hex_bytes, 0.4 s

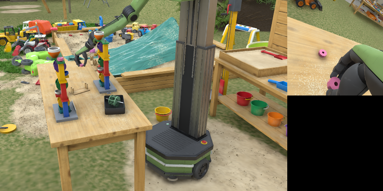R -424 690 2010, 0 100 0, -99 0 14, 21, tips 15 29 124, 21 65 125, 4 66 125, -12 61 122. Base. Camera 776, 1 42 91, 100 -1 0

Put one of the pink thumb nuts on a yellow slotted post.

80080779D800800800EE7800800800800800800800800800800800800800800800
